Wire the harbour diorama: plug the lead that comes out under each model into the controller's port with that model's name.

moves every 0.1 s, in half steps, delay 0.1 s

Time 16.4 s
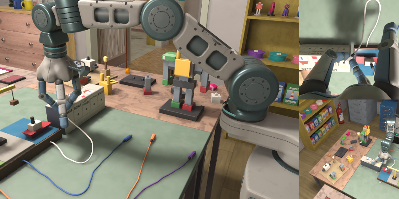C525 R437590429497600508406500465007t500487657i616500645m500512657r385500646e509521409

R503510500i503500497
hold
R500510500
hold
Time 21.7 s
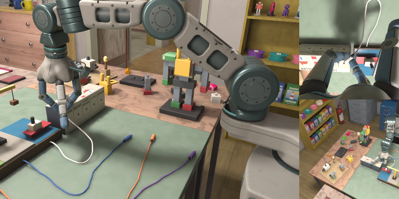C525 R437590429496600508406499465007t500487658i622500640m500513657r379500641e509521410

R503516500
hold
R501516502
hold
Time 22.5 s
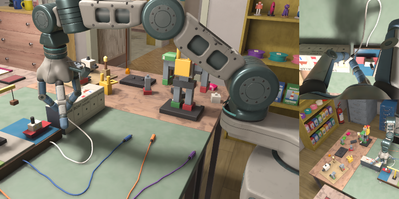C525 R437590429496600508406499465007t500486658i622500640m500513657r379500641e509521410

R501506502i498500502r502500502
R507496500i497500503m500496499r504500503
R514486500500496500500r507500505
R523484506504484502500i498500502m500495498r505500504
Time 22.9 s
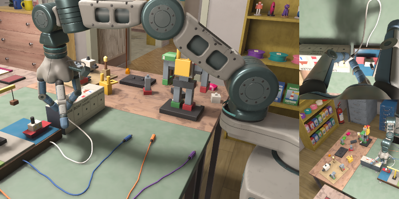C525 R437590429497600508407500464008t500487657i620500642m500514658r380500642e510520410

R534488513507472503500m500494497r505500504e544466513
R538496515507464503500e553464519
R539498517507462503500e554464518
R534502518505462504500e551468520
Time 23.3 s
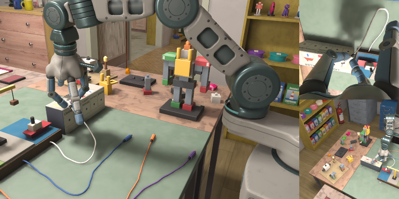C525 R444588431493599511414500448008t500487657i618500643m500514658r387500647e518514412

R530506518505462504500e545476522
R525510522502462503500
R521514519502462503500
R517518520502462503500
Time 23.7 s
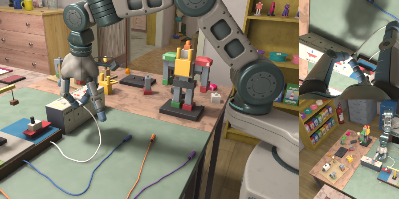C525 R450589435487598512432500426008t500487657i618500644m500514658r388500648e528508417

R515520521501462502500
R509530520500470500500
R501540516499478498500
R497540510498488497500
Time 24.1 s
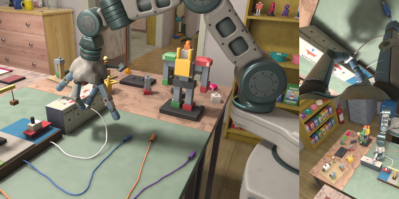C525 R453593439482598509454500411008t500487657i618500644m500514658r388500648e532507421

R495530506498498497500
R497516502
hold
hold
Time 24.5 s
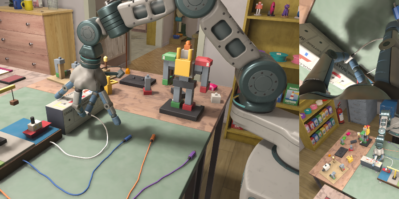C525 R452600441484598507458500409008t500487657i618500644m500514658r386500646e529510423

hold
R502510499499506498500t500504498m500492496r501500501
R502516496498512497500t500508496i499500501m500486492r502500501
R500520497t500513493i497500502m500478487
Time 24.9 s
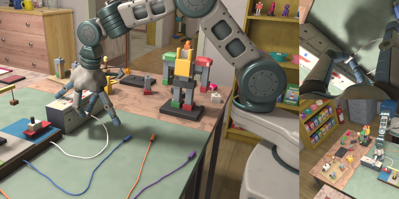C525 R452600441483598508457500410008t500487657i618500644m500514658r384500645e529510423

R500520503t500518489i495500504m500472481r506500505
R501516504t500518489i494500504m500471481r507500505
R501512502i493500505r507500505
Ri494500504
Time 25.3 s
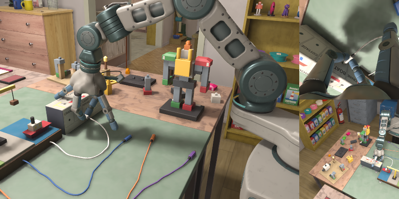C525 R452603440483598508454500411005t500489656i614500647m500512657r379500641e528511423

Ri493500504r508500506
hold
Ri495500503
Ri495500503r507500505
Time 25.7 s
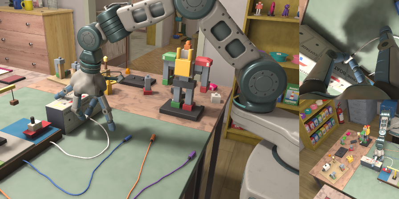C525 R451603440483598509454500411005t500489656i606500652m500512657r380500641e528511423

hold
hold
R498510504499508496500
R493514505498512497500
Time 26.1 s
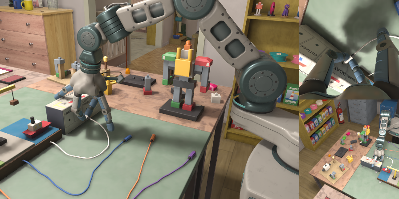C525 R452603440483598508454500411005t500489656i601500655m500512657r380500641e528511423

R492512506498512497500
R493506505497508495500
R493504507496506491500
R491502509493504490500
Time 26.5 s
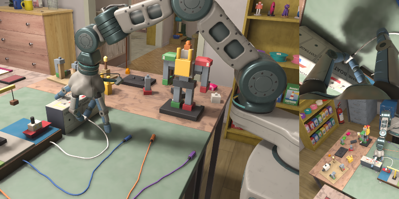C525 R450604440483598510449500414005t500488656i601500655m500512657r381500642e526512422

R492502510492496489500m500472481r507500505
R492502510491488487500
R492502510492482486500
R493502507495484489500
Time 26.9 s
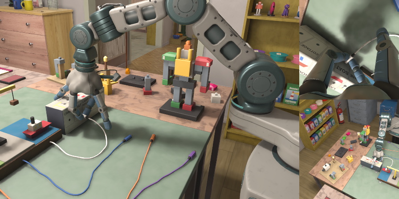C525 R450603442489599506452500412005t500489656i601500655m500512657r382500643e523515423

R493504505498496497500m500471480r507500505
R496506501501508504500
R496506501502510503500
hold
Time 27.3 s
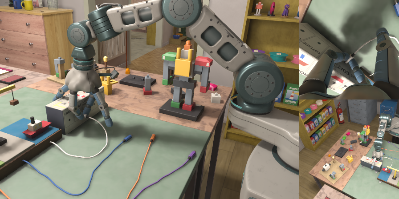C525 R450603442491600504455500411005t500489656i601500655m500512657r383500643e522516424

hold
hold
R493502505499500498500t500521487m500466475
R492502506498500497500t500522486m500465473
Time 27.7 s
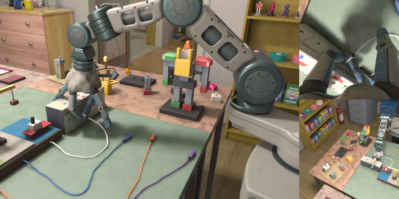C525 R449603442491600505454500411004t500489656i601500655m500512657r383500643e522516424

R487502506498502497500r507500505
R486502508498502497500
R486504508500502500500r507500505
R486504508501500504500
